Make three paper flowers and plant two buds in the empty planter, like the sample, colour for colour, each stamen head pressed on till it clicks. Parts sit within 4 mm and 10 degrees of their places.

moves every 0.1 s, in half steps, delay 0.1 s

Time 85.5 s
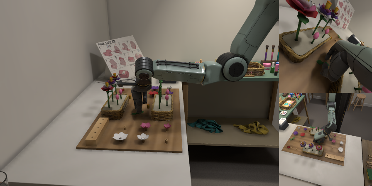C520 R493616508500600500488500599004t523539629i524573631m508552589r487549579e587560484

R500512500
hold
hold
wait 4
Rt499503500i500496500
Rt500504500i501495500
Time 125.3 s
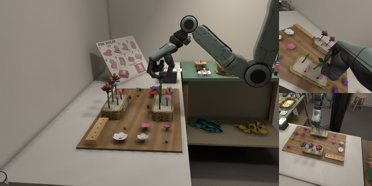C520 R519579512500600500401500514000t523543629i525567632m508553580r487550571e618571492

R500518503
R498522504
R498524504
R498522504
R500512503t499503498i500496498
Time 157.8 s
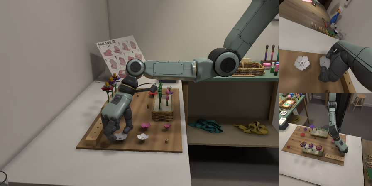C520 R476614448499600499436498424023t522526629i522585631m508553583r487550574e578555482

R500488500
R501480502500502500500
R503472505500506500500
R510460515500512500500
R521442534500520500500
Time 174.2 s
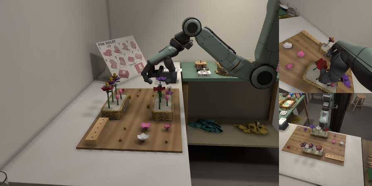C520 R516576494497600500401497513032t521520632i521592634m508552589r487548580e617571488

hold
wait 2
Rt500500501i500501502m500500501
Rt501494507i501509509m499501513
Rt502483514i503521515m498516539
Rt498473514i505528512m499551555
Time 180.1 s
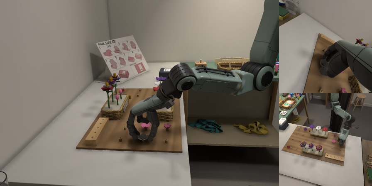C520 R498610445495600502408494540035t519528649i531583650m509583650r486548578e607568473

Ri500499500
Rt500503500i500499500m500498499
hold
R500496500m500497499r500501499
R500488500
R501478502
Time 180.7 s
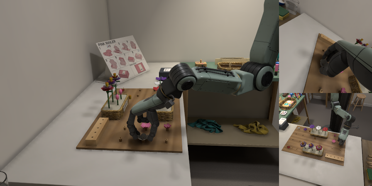C520 R498610445495600502408494540033t520529649i531582650m509582650r486549576e607567473

R501470502
R502454510
R507434524
R513424542
R518424561
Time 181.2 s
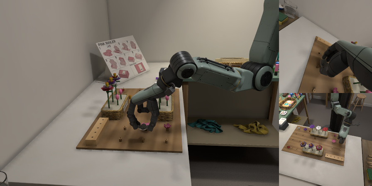C520 R499597448494600502408494540033t520529649i531582650m509581650r486549575e606568474

R521432576500502497500
R524442583
R524450586
R526456592500502500500
R527462594
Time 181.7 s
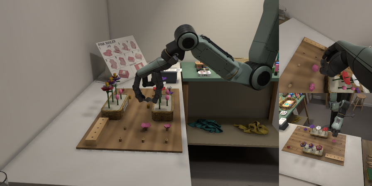C520 R505580470495600502409495540033t520529649i531582650m509581650r486549575e609569481

R528466595
R528470595
R528474595502502499500
R526478596
R527480598
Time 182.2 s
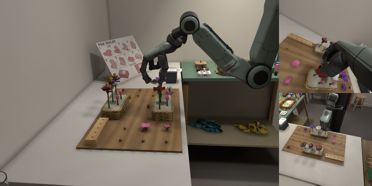C520 R513571497495600501409495542033t520529649i531581650m509581650r486549575e612570488

R530484599502502499500
R530486599
R526492596
R526496592
R522502577
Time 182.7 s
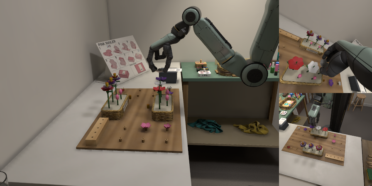C520 R521568524495600502409495542033t520529649i531581650m509581650r486549575e613570495

R516508555503502500500
R509508530
hold
R500502500
Rm500499500
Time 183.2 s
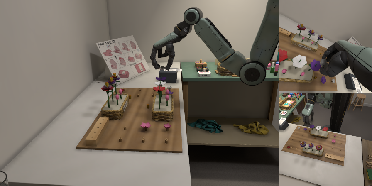C520 R524569534495600503410494543033t520529649i531581650m509581650r486549575e615570496

hold
hold
Rt500503499i500498500m500498500
hold
hold
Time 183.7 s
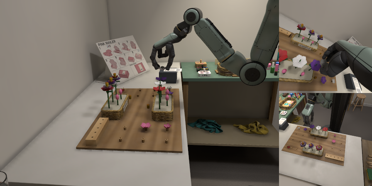C520 R524569534495600503410494543032t520530649i531581650m509581650r486549575e615570496

R493508490
R489518481
R492524481
R495522489
R498520494498500501500
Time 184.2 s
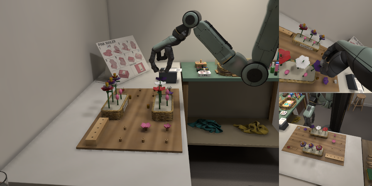C520 R522573531495600503410494543032t520530649i531581650m509581650r486549575e617570494

R499518498
R500516500
R500516500
R500510500
hold
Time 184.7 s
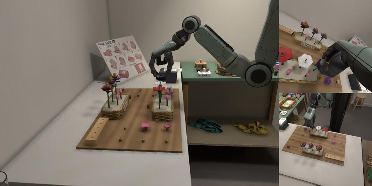C520 R522578530495600502410494543032t520530649i531581650m509581650r486549575e619571493

hold
hold
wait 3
Rt500502500i500499500
Rt500499500i500499500m500499500
Ri500501500m500501500
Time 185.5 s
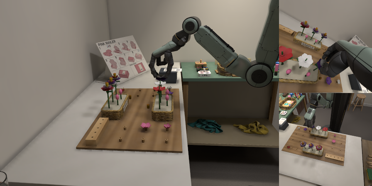C520 R522578530495600502410494543032t520529649i531580650m509581650r486549575e619571493

Rt500499500
Rt500499500i500502500m500502500
Ri500502500m500502500
Rt500495500i500506500m500505500
Rm500505500r500499502
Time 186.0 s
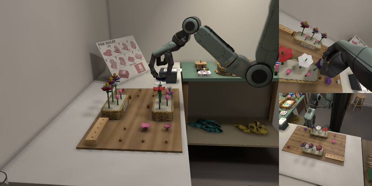C520 R522578530495600502410494543038t519527649i531584650m509584651r486549575e619571493

Rt500497500m500504499r500499503
Rr500499504
R500490500
R500474500
R505472511500502500500
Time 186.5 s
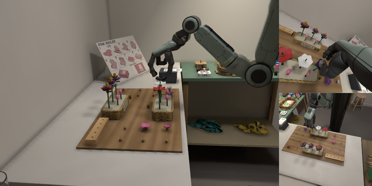C520 R522575530495600502410494543045t519524649i531588650m509588650r486548579e618571494

R515488531500506500500
R525514553500512500500
R533540572500514500500
R537558577500516500500
R535568574502518499500
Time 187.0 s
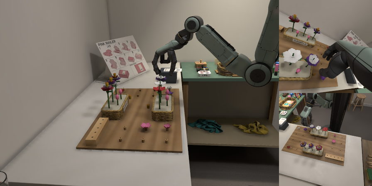C520 R529581546495600502415494552045t519524649i531588650m509588650r486548579e622571495

R530576564502516499500
R525584553502516499500
R518580536503514500500
R511562519503510500500
R505540507501508502500
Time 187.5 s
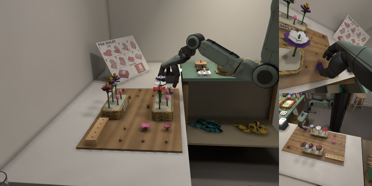C520 R535601558496600503423495563045t519524649i531588650m509588650r486548579e629572491

hold
R499504498502500499500
hold
hold
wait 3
R500516500
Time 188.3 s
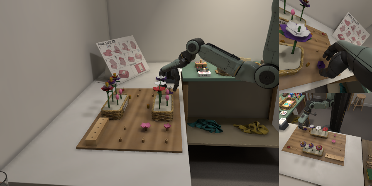C520 R535604558496600504424495564045t519524649i531588650m509588650r486548579e629572491

R501530502498498501500
R501532502
R500524500
R500512500
hold
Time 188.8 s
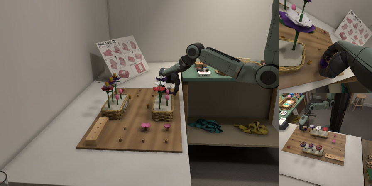C520 R535610558496600503423495564045t519524649i531588650m509588650r486548579e631572490

R500500500
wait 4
Rt500504500i500496500m499497500
Rt500506500i500494500m499495500
hold
Rt500504500i500496500m500495500
Rt500502500m501500500
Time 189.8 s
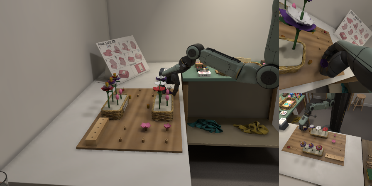C520 R535610558496600503423495564035t519529649i531583650m508584650r486548579e631572490

Rm500501500r500500498
Rr500501497
Rt500503499i499497499m500498500
R500496500r500500498
R500490500
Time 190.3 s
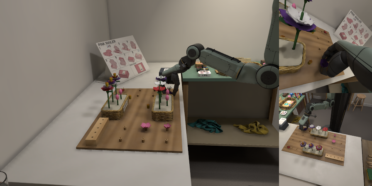C520 R535610558496600503423495564034t519529649i531581650m508583650r486549577e631572490

R500482500t501503500r500500499
R500474500500498500500i500498500
R499456496500496500500
R498434490500494500500
R492418479500492500500
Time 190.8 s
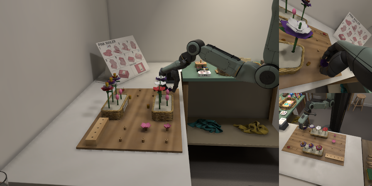C520 R535602558495600503422494562033t520530649i531581650m508582650r486549576e629572491

R489414466500490500500
R485414457499490498500
R482418447499490498500
R478426437500490500500
R477436428499490498500
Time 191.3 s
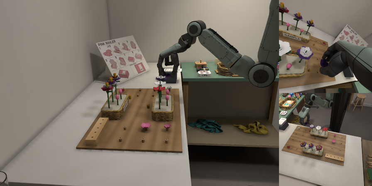C520 R531579546495600504417494555032t520530649i531581650m508582650r486549576e622571494

R474444421499490498500
R472454415499490498500
R472466415497490500500
R474482418498490501500
R478500434498492501500
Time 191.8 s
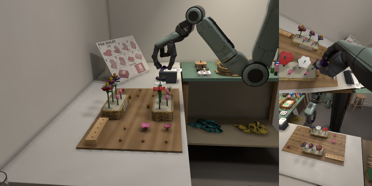C520 R524566524495600503412494547032t520530649i531581650m508582650r486549576e614570493

R487518458497494500500
R493522480499496498500
hold
R500502500
hold
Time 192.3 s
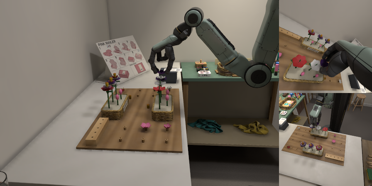C520 R521569516496600503410495543032t520530649i531581650m508582650r486549576e616570491

hold
hold
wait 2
R495508489
R489518478
R491524480
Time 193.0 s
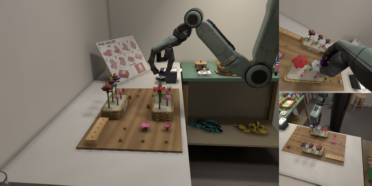C520 R520571514495600502410495544032t520530649i531581650m508582650r486549576e616571490

R494524487
R497520495
R500516500
R500516500t499502499
R500518500
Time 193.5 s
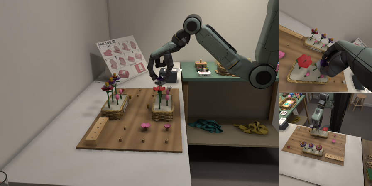C520 R519576512496600502410495543032t520530649i531581650m508582650r486549576e620571489

hold
hold
R500500500
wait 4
Rt501501500i500499500
Rt500501500i500499500
